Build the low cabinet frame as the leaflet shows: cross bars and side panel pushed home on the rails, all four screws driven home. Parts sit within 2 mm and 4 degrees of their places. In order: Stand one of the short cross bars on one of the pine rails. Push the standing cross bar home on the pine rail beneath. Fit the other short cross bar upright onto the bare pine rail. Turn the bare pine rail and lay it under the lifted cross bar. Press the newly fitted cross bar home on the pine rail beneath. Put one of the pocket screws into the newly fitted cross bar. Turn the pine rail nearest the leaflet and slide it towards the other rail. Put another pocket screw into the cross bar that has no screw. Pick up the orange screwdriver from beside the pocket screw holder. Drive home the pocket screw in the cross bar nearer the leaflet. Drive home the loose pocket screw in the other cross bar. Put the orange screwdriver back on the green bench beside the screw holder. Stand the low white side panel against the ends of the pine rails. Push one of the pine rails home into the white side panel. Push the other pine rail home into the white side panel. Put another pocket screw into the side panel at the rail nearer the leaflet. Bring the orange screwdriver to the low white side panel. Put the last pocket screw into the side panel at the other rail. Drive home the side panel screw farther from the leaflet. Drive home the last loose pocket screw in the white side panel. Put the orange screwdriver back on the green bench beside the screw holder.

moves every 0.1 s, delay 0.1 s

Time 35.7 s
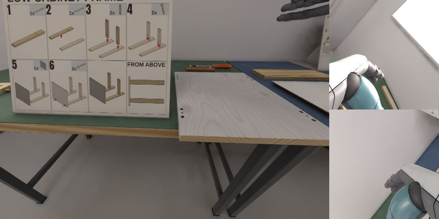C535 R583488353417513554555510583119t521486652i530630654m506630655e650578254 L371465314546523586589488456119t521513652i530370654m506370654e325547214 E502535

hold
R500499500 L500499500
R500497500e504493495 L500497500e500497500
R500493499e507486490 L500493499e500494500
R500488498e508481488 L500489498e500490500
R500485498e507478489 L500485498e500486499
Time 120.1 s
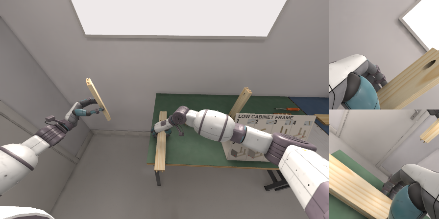C546 R494678361502599512400501505054t522522653i534596654m509596654e615607298 L403620374585516550550501414054t521480653i533406655m509405655e338596217 E502546

hold
hold
Rt501516497i499492499m499493498
R501499500t501500500i501500500m500499500
Rt500499500i500501500m500501500
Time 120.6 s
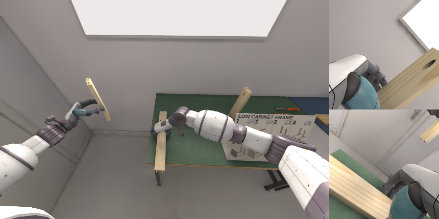C546 R494678361501599513400501505054t522522653i534596654m509597654e615607298 L402620374585516550550501414054t522480653i533406655m509405655e338596217 E502546

hold
Rt500501500i500501500m500501500
R500498500t500499500i500501500m500501500 L502500500
R500488500t500496500i500505500m500505500 L511500502497499501500
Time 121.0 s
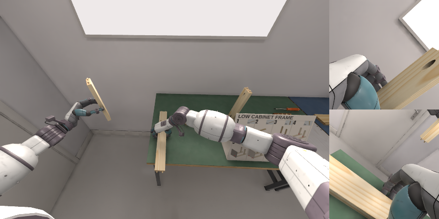C546 R494678360501599513400501505058t522519653i534598654m509598655e615607298 L403620374585516550550501414054t522480653i533406655m509405655e338596217 E502546

R501476501t500490500i500508500m500509500 L522501503493497503500
R503462504500502502500t500488500i499510500m500510500 L536500505490494504500
R507454506501506504500t500492500i499506500m500506500e515482502 L545503506488492505500
R512450511501510506500t500497500i499502500m500501500 L550503507488489505500e514527525
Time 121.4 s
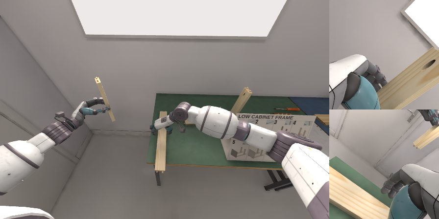C546 R495667361500599513400499507077t522509654i534607655m509608655e617604299 L413621376582524553555494417054t522480653i533406655m509405655e338596220 E502546

R515451515502512507500 L550504508490487505500e526543527
R517453517502514509500 L551506507492485505500e541559527
R517453517502515509500 L551505507494484505500e553567529
R517454516502514509500 L551505506497483505500e564569529
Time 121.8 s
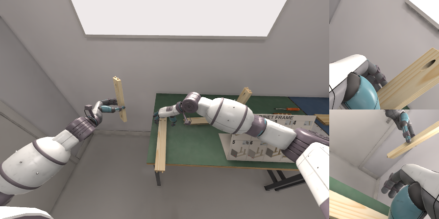C546 R500647367492598516404489524079t522508654i533608655m509608655e625598296 L432624380569536563570488430054t522480653i533406655m509405655e348612231 E502546

R517456516502514509500 L550506506499483504500e573567528
R518454517503514509500 L550505506501482504500e581562526
R517453517503515510500 L552506506502482504500e586555523
R517453517503515510500 L553506504505482504500e588547519
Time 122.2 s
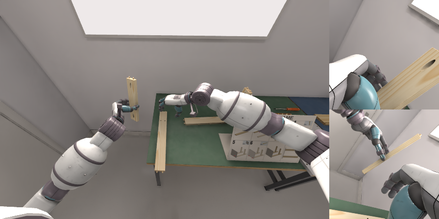C546 R507629374484596522412476542079t522508654i533608655m509607655e633593292 L451626382550541576585492449054t522480653i533405655m509405655e376638241 E502546

R517454517502515509500 L553507504507482504500e587539515
R517455517502514509500 L553508503508483503500e584531511
R517452517503514509500 L553507503510483502500e581522510
R517454516503515509500 L553509502511483501500e576515508
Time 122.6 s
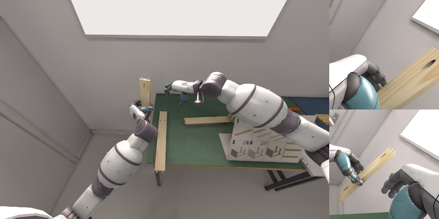C546 R513609381476593528427464558079t522508654i533608655m509607655e637591288 L471627384528535589595500470054t522480653i533405655m509405655e409654248 E502546

R516455515503515509500 L553511502512484500500e572510509
R514462514502513508500 L550516502512485499500e565505509
R511470511502510506500 L545523502510486498500e557501508
R505482507 L531526502507491498500
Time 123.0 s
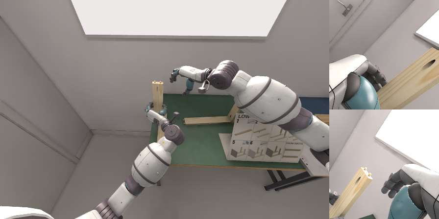C546 R519593387472589536444455569079t522508654i533608655m509607655e639589287 L491632385507520598600503492054t522480653i533406655m509405655e438659251 E502546

R501493502501502501500 L515525501504496499500
L502519500
hold
L499500500
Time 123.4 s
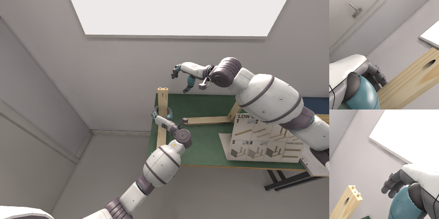C546 R520589388471588537447453570079t522508654i533608655m509607655e639589286 L497640386501514599600502498054t522480653i533406655m509405655e448658252 E502546

hold
hold
hold
L500502504
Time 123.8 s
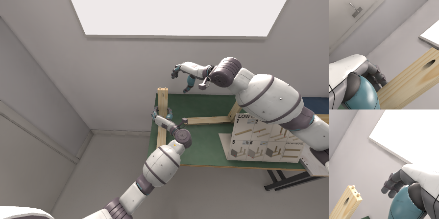C546 R520590389471588538447453570079t522508654i533608655m509607655e639589287 L497640386502515599600502498054t522480653i533406655m509405655e448659252 E502546

L499505508499500500500
L499507510
L499508510
L500510506
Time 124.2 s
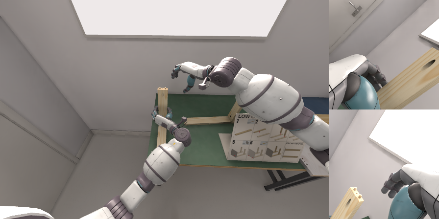C546 R520589389471588538447453570079t522508654i533608655m509607655e639589287 L496643389502516599600501498054t522480653i533406655m509405655e449658254 E502546

L500511503
L500508500
hold
hold
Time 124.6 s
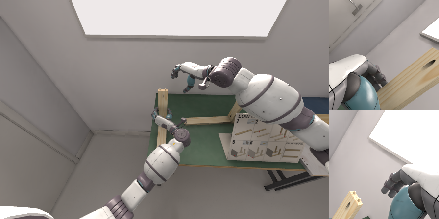C546 R520589389471588538447453570079t522508654i533608655m509607655e639589287 L496646390502516599600501498054t522480653i533406655m509405655e449658254 E502546

hold
L499502500
L499503499501500501500
L499503499
L500503500
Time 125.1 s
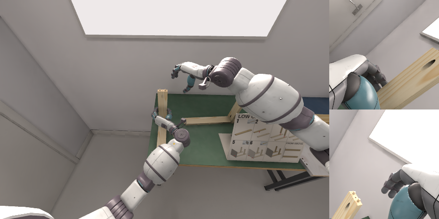C546 R520589389471588538447453570079t522508654i533608655m509607655e639589287 L496647390502515599600502498054t522480653i533406655m509405655e448658254 E502546

hold
L500503500
L501504500
L501505500
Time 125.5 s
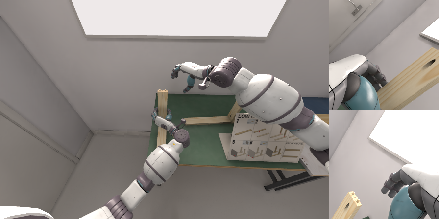C546 R520590389471588538447453570079t522508654i533608655m509607655e639589287 L496647390501515599600503498054t523480653i533405655m509405655e448658254 E502546

L501505500e497500502
L500506500
hold
hold
